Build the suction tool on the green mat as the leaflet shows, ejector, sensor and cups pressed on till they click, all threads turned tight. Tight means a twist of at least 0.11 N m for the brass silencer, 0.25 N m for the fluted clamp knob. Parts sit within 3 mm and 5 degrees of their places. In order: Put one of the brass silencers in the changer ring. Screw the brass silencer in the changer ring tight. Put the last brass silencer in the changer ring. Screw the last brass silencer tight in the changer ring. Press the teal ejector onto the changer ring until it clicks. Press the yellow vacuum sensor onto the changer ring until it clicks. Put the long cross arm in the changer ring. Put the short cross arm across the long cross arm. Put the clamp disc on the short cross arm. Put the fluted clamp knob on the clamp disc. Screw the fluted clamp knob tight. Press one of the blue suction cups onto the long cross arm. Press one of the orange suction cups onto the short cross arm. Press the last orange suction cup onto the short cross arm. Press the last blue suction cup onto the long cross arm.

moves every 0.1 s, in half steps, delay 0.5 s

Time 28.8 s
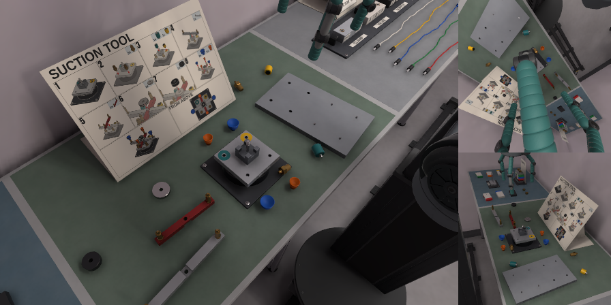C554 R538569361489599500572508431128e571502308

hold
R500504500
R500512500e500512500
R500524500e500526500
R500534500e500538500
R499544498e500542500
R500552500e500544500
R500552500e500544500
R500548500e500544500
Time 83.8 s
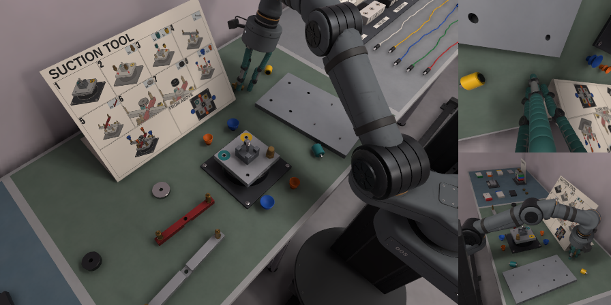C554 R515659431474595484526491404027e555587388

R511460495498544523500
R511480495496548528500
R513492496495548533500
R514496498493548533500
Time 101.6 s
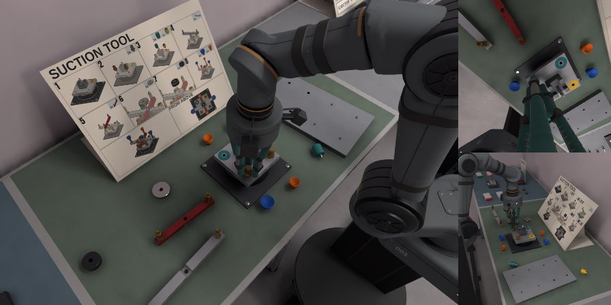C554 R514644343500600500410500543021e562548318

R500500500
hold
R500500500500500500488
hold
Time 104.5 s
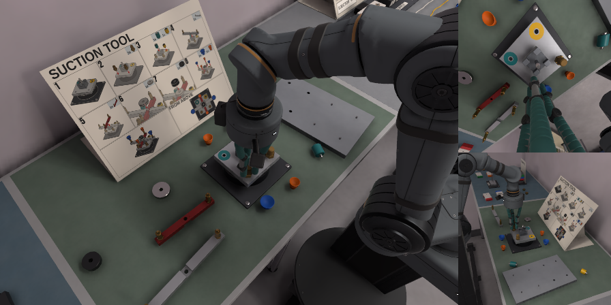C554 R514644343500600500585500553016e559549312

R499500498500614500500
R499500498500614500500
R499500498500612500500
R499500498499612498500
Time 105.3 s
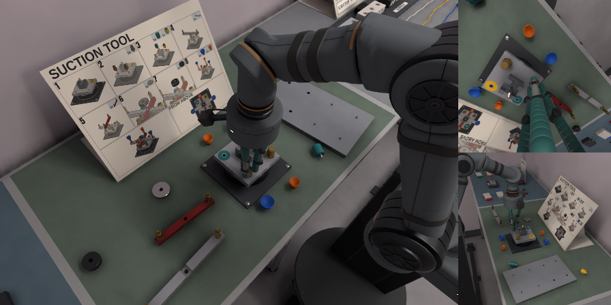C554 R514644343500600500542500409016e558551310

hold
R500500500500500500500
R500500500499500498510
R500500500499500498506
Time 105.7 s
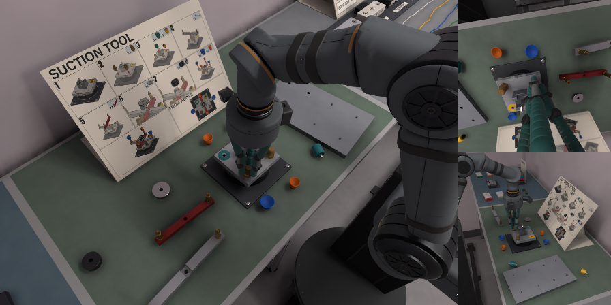C554 R514644343499600500463500407016e558552309

R500500500500500500500
hold
R500500500500498500500
R500500500500466500500
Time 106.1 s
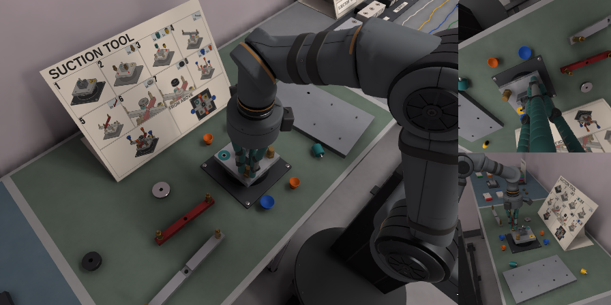C554 R514644343500600500456500410016e558552309

R500500500500420500500
R500500500500394500500
R500500500500388500500
R500500500501386502500
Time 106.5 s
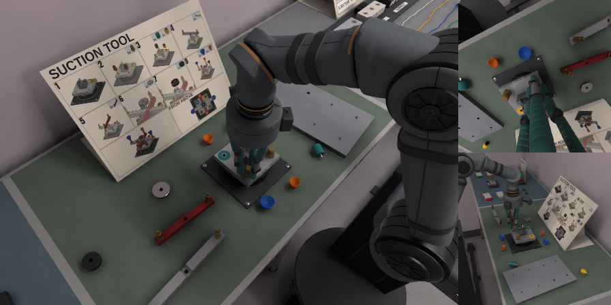C554 R514644343500600500456500410022e558552309

R500500500499386502500
R501500502500388500500
R500500500500388500500
R499500498500386500500
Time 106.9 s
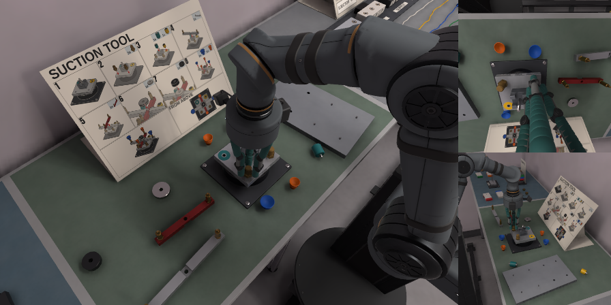C554 R514644343500600500514500401022e558551309

R500500500498386501500
R500500500498388501500
R500500500500388500500
R500500500500386500500
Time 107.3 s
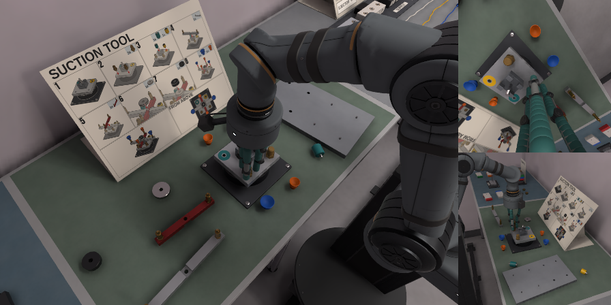C554 R514644343500600501583500445022e559550310

R500500500500386500500
R501500502498388501500
R500500500498388501500
R500500500500386500500
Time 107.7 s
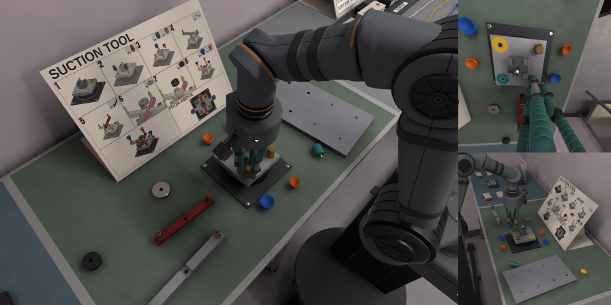C554 R514644343500600500597500526022e559549312

R500500500500386500500
R500500500500386500500
R500502500500388500500
R500500500500388500500
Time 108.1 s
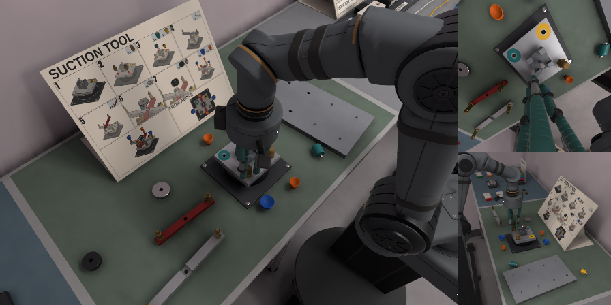C554 R514644343500600500545500589022e560549314

R500500500498386501500
R500500500498386499500
R500500500500388500500
R500500500500388500500
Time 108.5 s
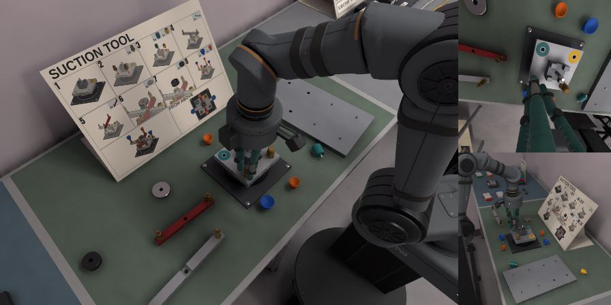C554 R514644343500600501453499588022e561548316

R500500500500388500500
R500500500498420501500
R500500500498466501500
hold
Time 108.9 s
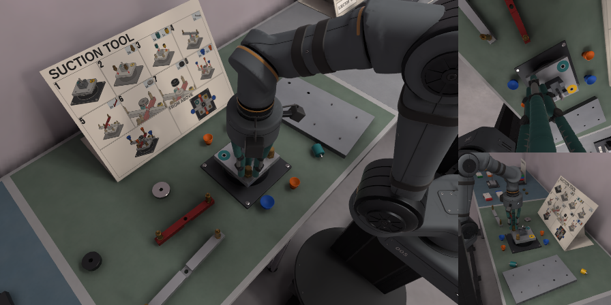C554 R514644343500600500405500533022e563548319

hold
R500500500500502500488
hold
hold
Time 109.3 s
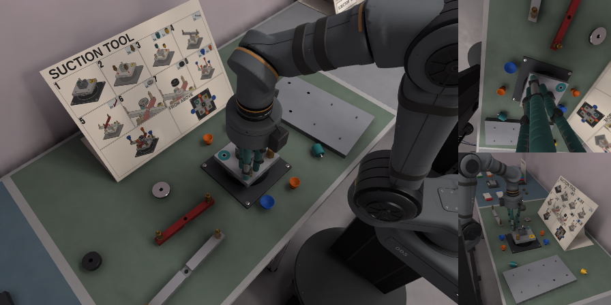C554 R514644343500600500406500466022e564548322

hold
hold
hold
R500500500500500500493
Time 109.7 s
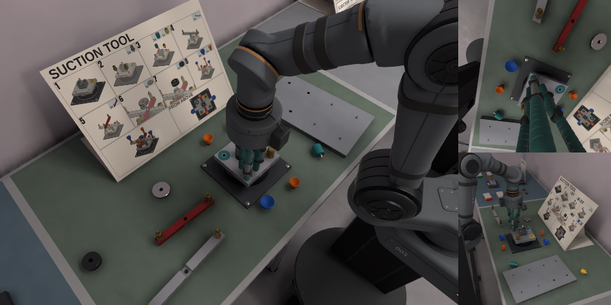C554 R514644343500600500406500467019e564548322

R500500500500532500500
R500500500500578500500
R500500500500606500500
R500500500500614500500
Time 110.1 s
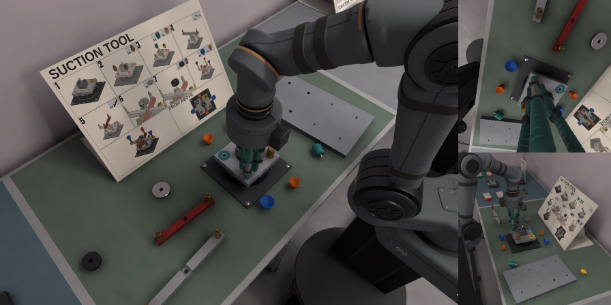C554 R514644343500600500406500467016e563548322

R500500500500614500500
R500500500499612498500
R500500500499612498500
R501500498500614500500
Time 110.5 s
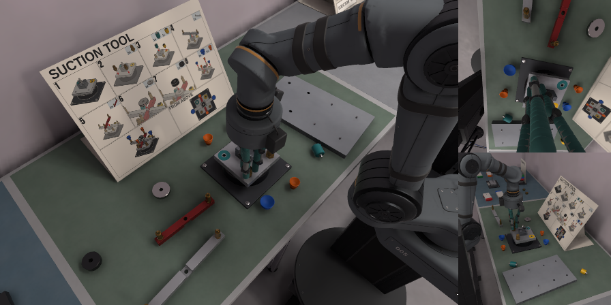C554 R514644343500600500401500514016e563548320

R501500498500614500500
R501500498500614500504
R499500498499614498500
R499500498499612498500
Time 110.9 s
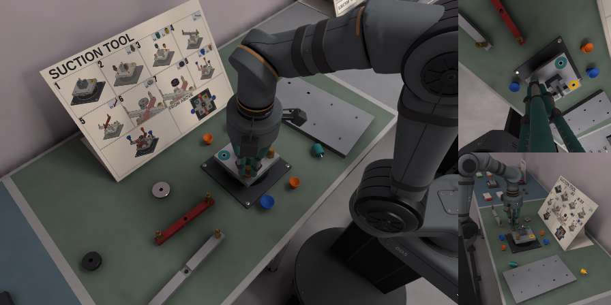C554 R514644343500600500445500584016e561548317

R499500498500612500500
R501500498500614500500
R499500498500614500500
R499500498500612500500
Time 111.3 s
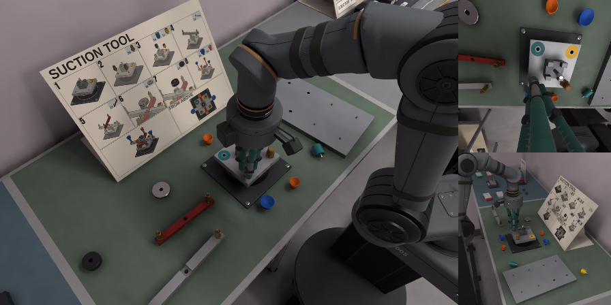C554 R514644343499600500517500599016e560549314

R499500498500612500500
R499500498500614500500
R499500498500614500500
R499500498500614500500
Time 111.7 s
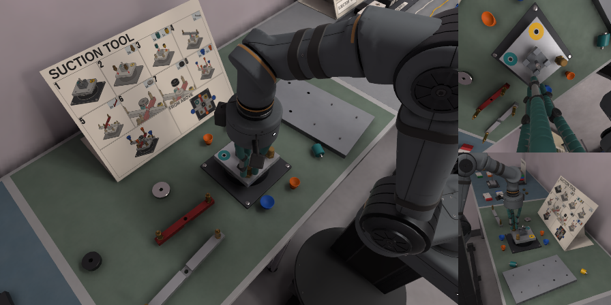C554 R514644343500600500590500543016e559549312

R499500498499612498500
R499500498499612498500
R499500498500614500500
R499500498500614500500
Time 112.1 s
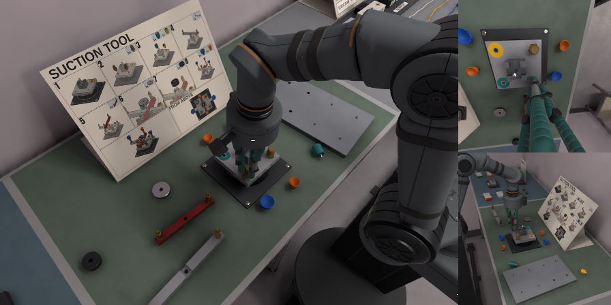C554 R514644343500600500596500471016e559550311

R499500498500612500500
R499500498499612498500
R500500500499580498500
R500500500500534500500
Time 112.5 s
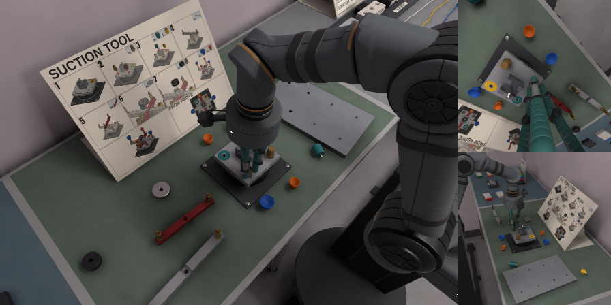C554 R514644343500600500532500405016e558551310

hold
hold
R499500498500500500510
R499500498500500500506
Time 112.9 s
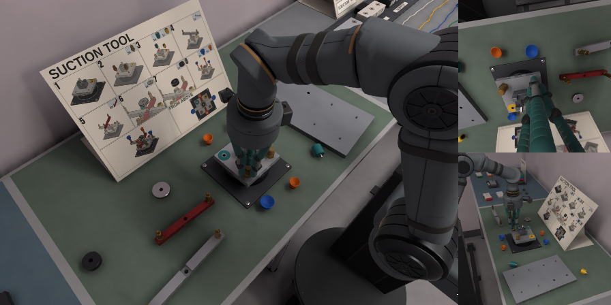C554 R514644343500600500462500407016e558552309

hold
R500500500
R501500502500486500500
R501500502500444500500
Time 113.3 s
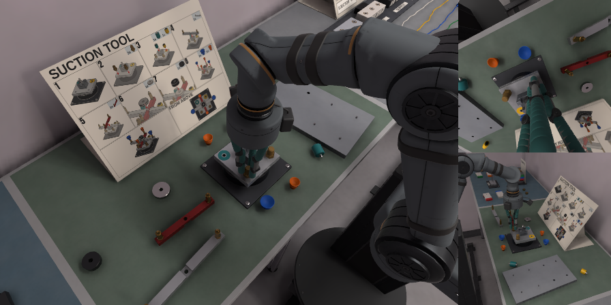C554 R514644343500600500456500410016e558552309

R500500500500404500500
R500500500500388500500
R500500500500388500500
R500500500500388500500
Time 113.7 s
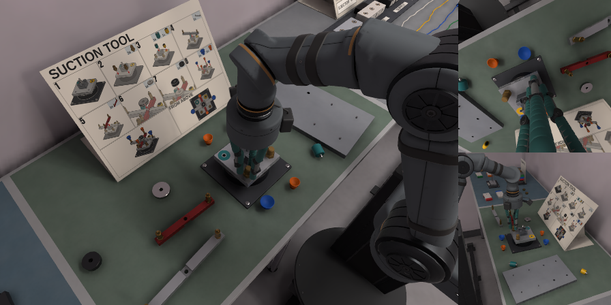C554 R514644343500600500459500409022e558552309

R500500500500386500500
R500500500498386501500
R500500500498388501500
R500500500501388502500
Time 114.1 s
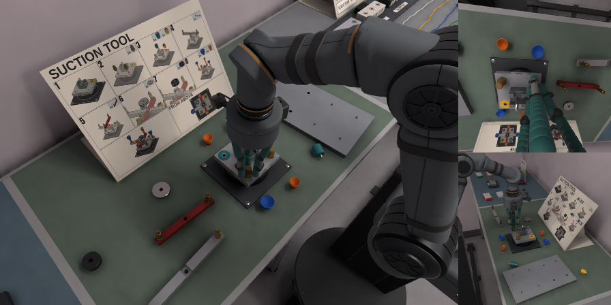C554 R514644343500600500534500406022e558551309

R500500500500386500500
R500500500500386500500
R500500500498386501500
R500500500498388501500
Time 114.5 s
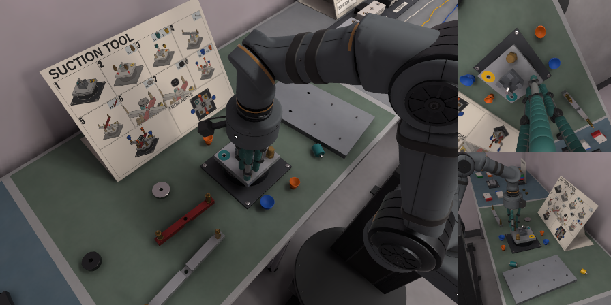C554 R514644343500600500589500454022e558550311

R500500500500388500500
R500500500500386500500
R500500500500386500500
R501500502498388501500
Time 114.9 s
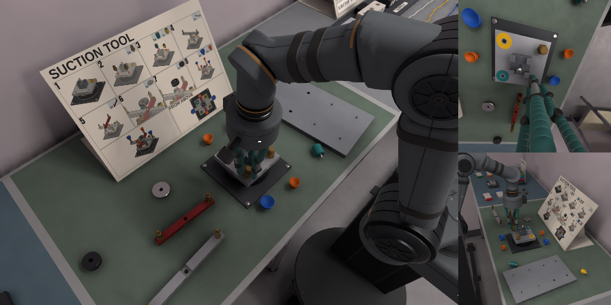C554 R514644343500600501593500536022e559549312

R500500500498388501500
R500500500500386500500
R500500500500386500500
R500500500500388500500
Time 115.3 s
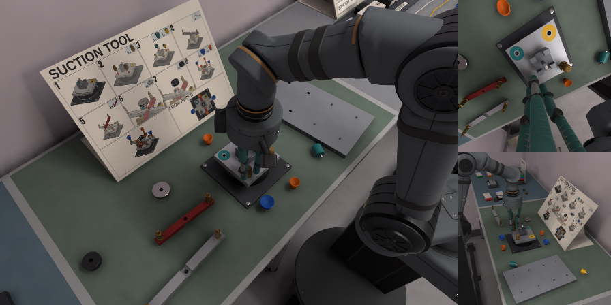C554 R514644343500600501534499594022e560549314

R500500500500388500500
R500500500500386500500
R500500500500386500500
R500502500500388500500
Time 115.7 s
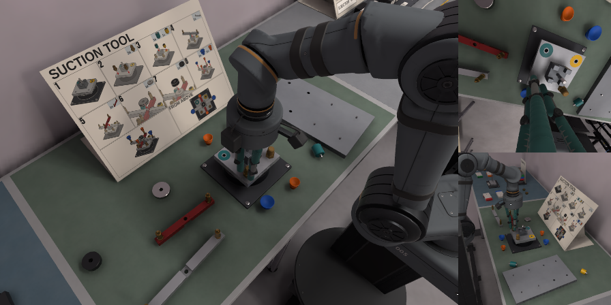C554 R514644343500600500443499582022e561548316

R500500500498402501500
R500500500498442501500
hold
hold
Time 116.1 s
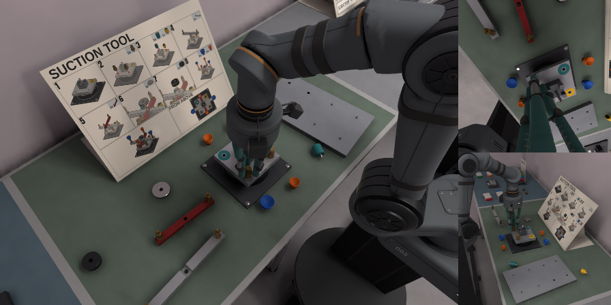C554 R514644343500600501403500522022e563548319

R500500500500502500488
hold
hold
hold
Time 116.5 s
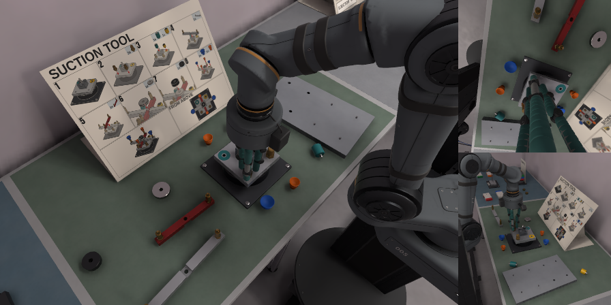C554 R514645343500600500406500466022e564548322

hold
R499500498500500500493
hold
R499500498500534500500
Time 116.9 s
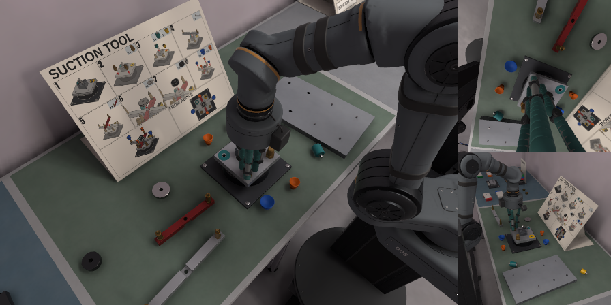C554 R514645343500600500406500466017e564548322

R499500498499580498500
R499500498499606498500
R499500498500612500500
R499500498500614500500
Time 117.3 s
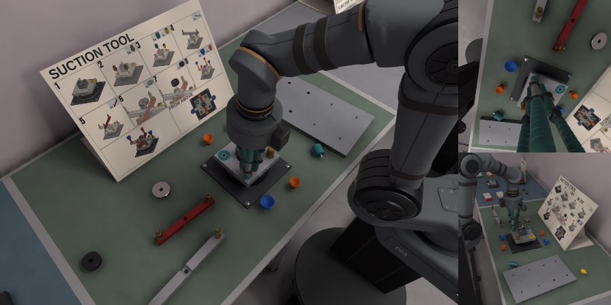C554 R514645343499600500406500467016e564548322

R499500498500614500500
R499500498500614500500
R499500498500614500500
R499500498500614500500
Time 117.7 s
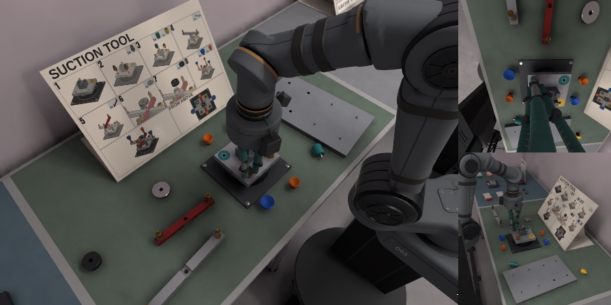C554 R514645343500600500403500524016e562548319

R500500500500614500500
R500500500500614500500
R499500498500614500500
R499500498500614500500
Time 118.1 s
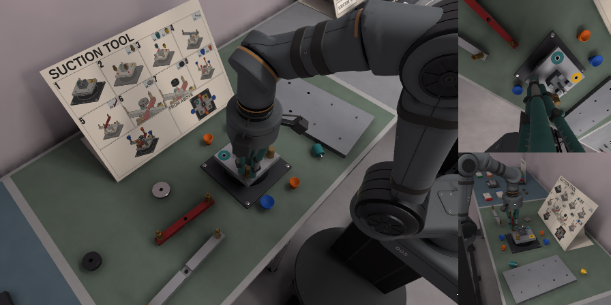C554 R514645343500600500454500589016e561548316

R499500498500614500500
R500500500500614500500
R500500500500614500500
R499500498500614500500
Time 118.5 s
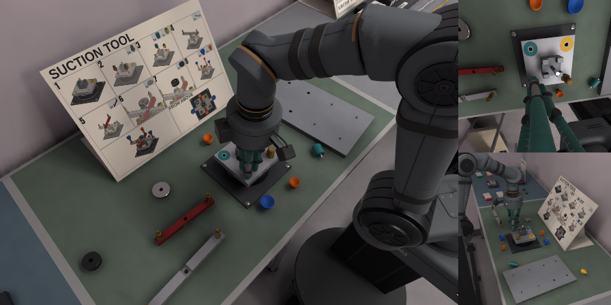C554 R514645343500600500546500589016e560549314

R499500498500612500500
R499500498500612500500
R499500498500614500500
R499500498500614500500
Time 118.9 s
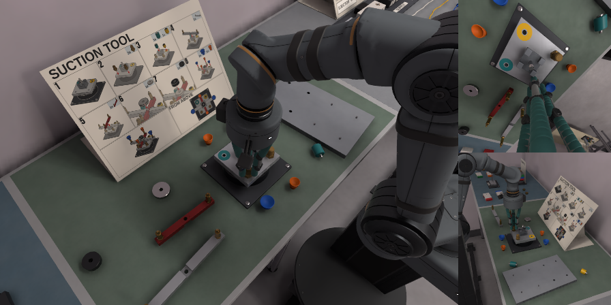C554 R514645343500600500594500534016e559550312

R499500498500612500500
R499500498499612498500
R499500498499614498500
R499500498500614500500
